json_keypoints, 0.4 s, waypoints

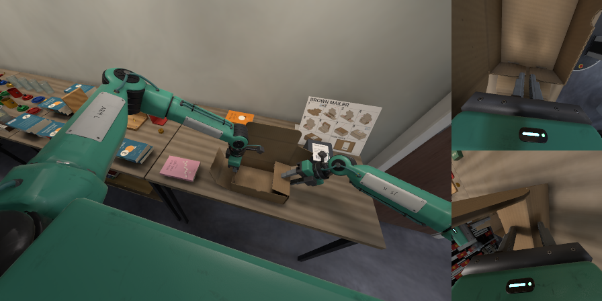R 547 -133 88, -1 65 -76, 1 -76 -65, 49. L 544 99 78, 0 0 -100, -100 -1 0, 11. Base. Camera 128 21 711, 61 18 -77, 29 -96 0
{"right": {"points": [547.8, -211.1, 179.3, 546.1, -107.2, 110.2, 546.9, -159.4, 65.7]}, "left": {"points": [543.2, 98.8, 197.7, 527.9, 99.2, 77.6, 559.3, 99.4, 77.7]}, "base": [0.0, 0.0, 0.000]}

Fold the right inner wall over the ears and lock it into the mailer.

{"right": {"points": [546.9, -200.6, 183.5, 545.6, -103.6, 105.0, 546.5, -159.5, 65.7]}, "left": {"points": [544.3, 99.0, 191.0, 528.1, 99.7, 71.0, 560.7, 99.9, 71.0]}, "base": [0.0, 0.0, 0.001]}
